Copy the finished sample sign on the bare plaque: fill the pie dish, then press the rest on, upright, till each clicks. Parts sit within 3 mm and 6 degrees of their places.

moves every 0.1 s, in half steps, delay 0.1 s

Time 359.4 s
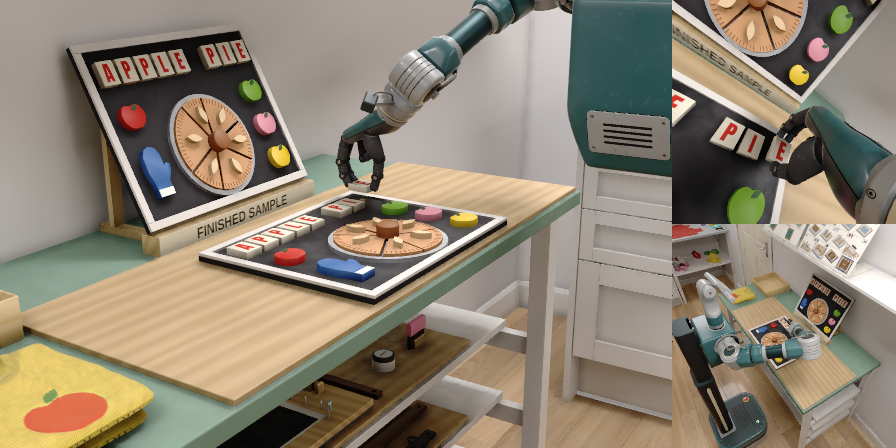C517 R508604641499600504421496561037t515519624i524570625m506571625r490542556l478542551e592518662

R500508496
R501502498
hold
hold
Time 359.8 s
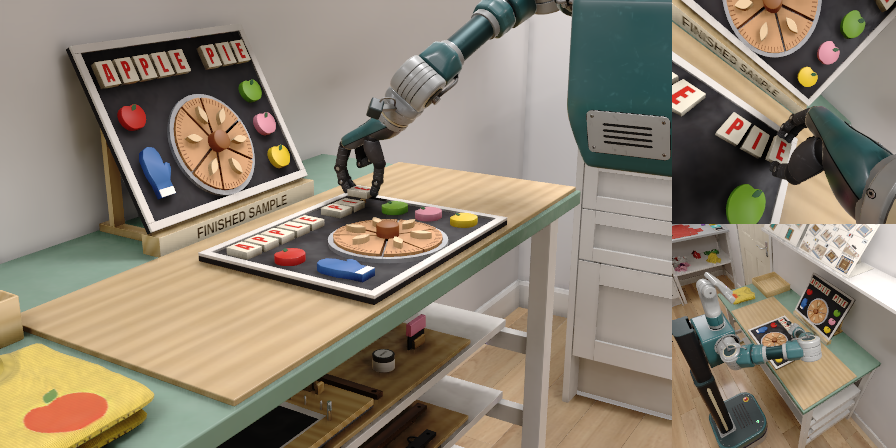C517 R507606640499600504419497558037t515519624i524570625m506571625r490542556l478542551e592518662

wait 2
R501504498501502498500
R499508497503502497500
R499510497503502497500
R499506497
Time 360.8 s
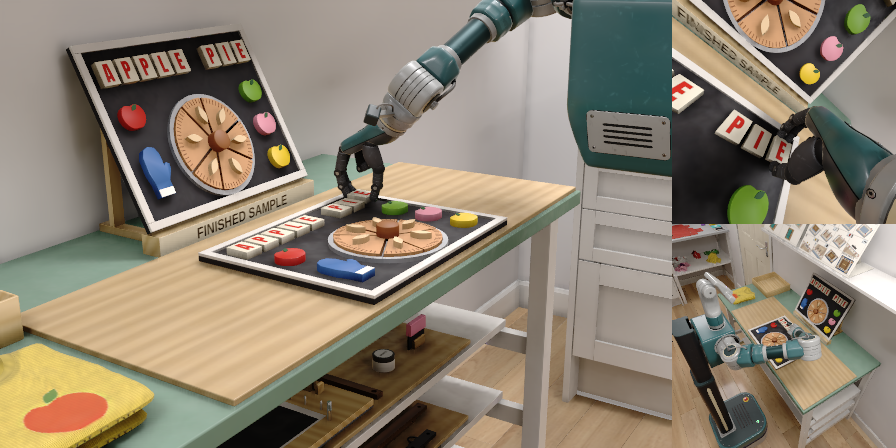C517 R507609640500600506420497559037t515519624i524570625m506570625r490543556l478542551e590520662

R501510498
hold
hold
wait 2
R501500498498500504500t501511498i499495499m500495499
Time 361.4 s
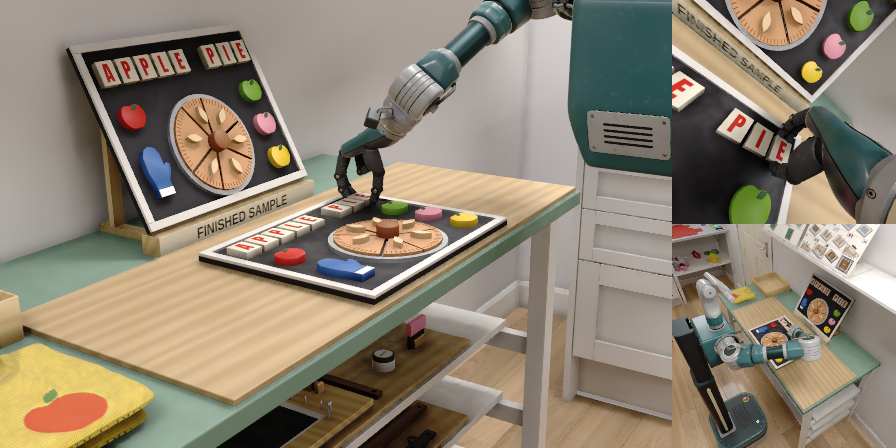C517 R507610640500600505419497559037t516519624i524570625m507570625r490543555l478542551e590520662

R503498497496500505500t500499500i500499500m500499500
Ri500501500m500501500
R504498495499500502500t500499500i500502500m500502500
R504498495t500499500i500502500m500502500
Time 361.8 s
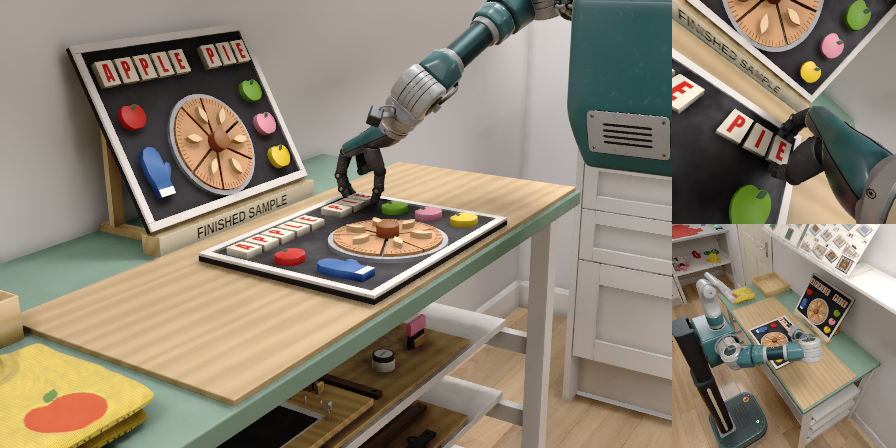C517 R508610640498600503420496559041t515517624i524572626m507573625r490543555l478542551e591521663

R504494495t500497500i500502500m500502500
R502486496t500495500i500508500m500506500r500499504l501498502
R502478496t500497500i499508500m500507500r500499503l500499503
R510476491497500497500t500499500i499505500m500505500r500498506l500498506
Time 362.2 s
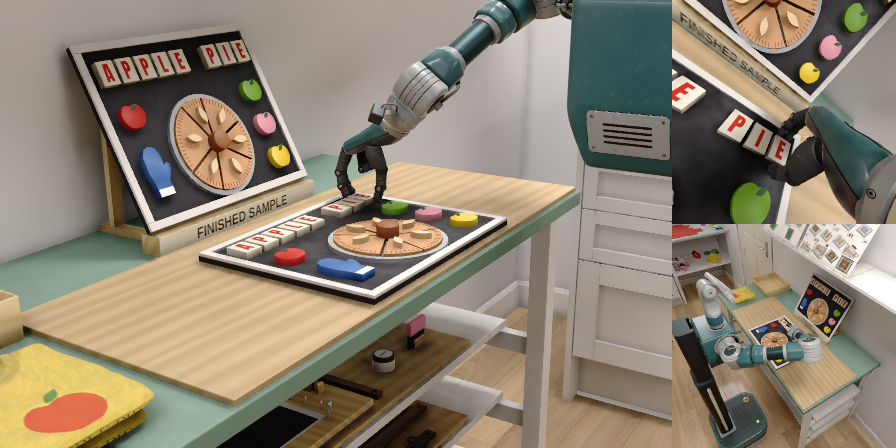C517 R508607640497600503420496559052t515513624i524580626m507579625r490542558l478541553e592520663

R520480484493500491500t500501500i500500499m500501500r500499504l500499504
R527488477490500487500i500499500
R530498476489500485500i500499500r500500502l500500502
R522508483r500500502
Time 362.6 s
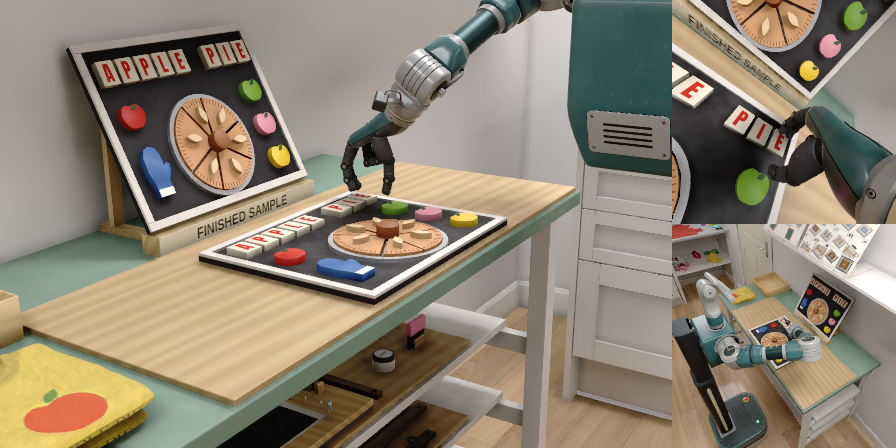C517 R513605637504600498420504560052t515514624i524580625m507580625r490541562l478540557e594517663

R510516491r500500502
R502526496r500500502l501500501
R499528497
R502528496m500501501l501500501
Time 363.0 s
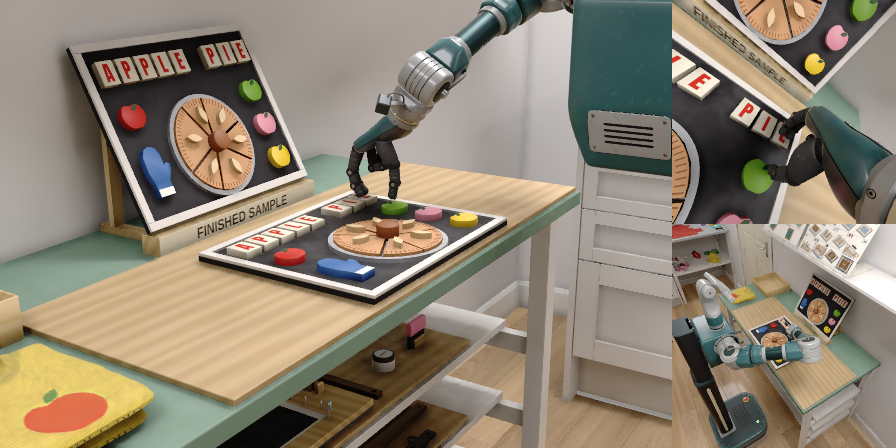C517 R514607636505600497420506560049t515514624i523577625m506578624r490541565l479540559e594518663

R504522495i501503501m500503501r500499501
R506506496i501504501
R503488497i501505501m500505502e503484497
R486484507503500503500i501504501e498484495
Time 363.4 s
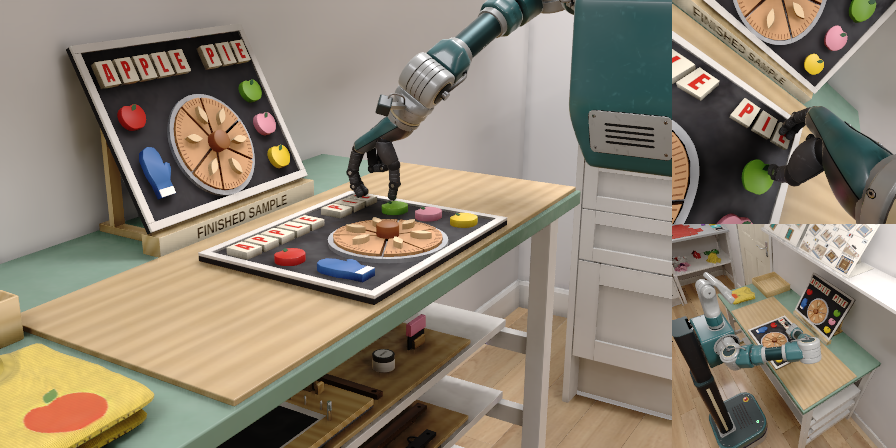C517 R514607636506600497420507560051t515514624i524580625m506580625r490540566l479540559e594517663

R471488518510500513500m500501500e494498498
R473502519510500513500i500499500m500499500e495516502
R479516513507500509500e489518500
R489526506m500499500e487522499
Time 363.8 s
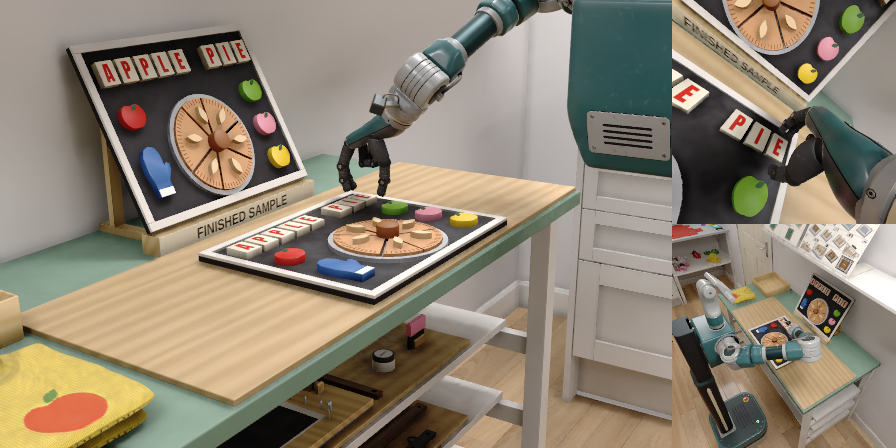C517 R509607640498600502420498560052t515514624i524581626m506581626r490540566l479540559e593519663

R496528500i500499500
R501518498502500501500
hold
hold
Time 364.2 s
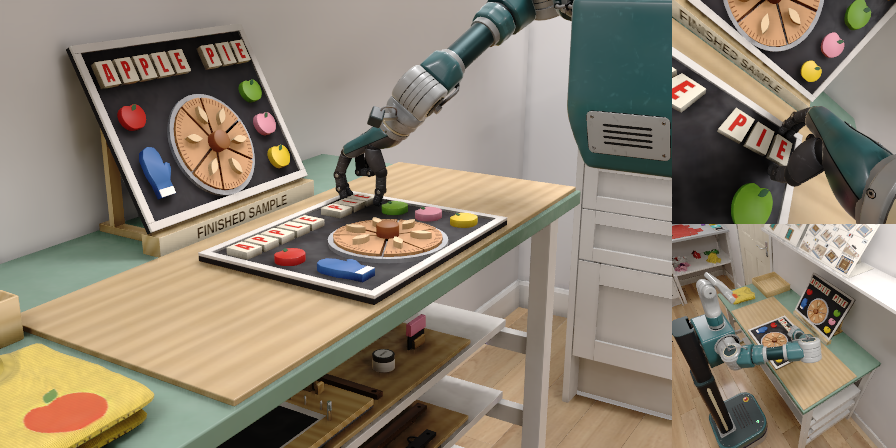C517 R508610640498600503420496559051t515514624i524580626m506580626r490540566l479540559e591521662

hold
R501502498t500502500i500497500m500496500
R501498498t500505500i500495500m500494500
Ri500495500m500494500
Ri500494500m500494500
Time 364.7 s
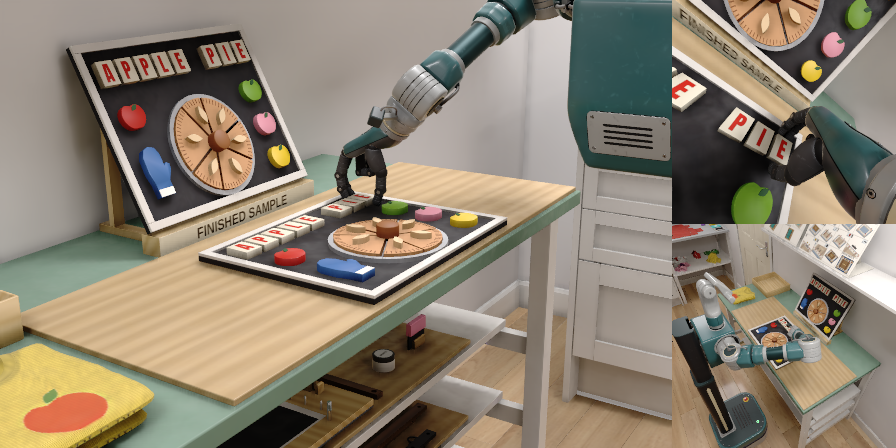C517 R508610640498600503420496559043t515518624i524575626m506575626r490540566l479540559e591521662

Rt500504500i500494500m500494500
Ri500499499m500499499
Rt500504499i499496499m500496498
R502498496t501514497i499491498m500491497r500501498l500500498
R501496498t502524494i498485497m499485496r500500497
R502494496t502527492i498483496m499484494r500500497l500500497
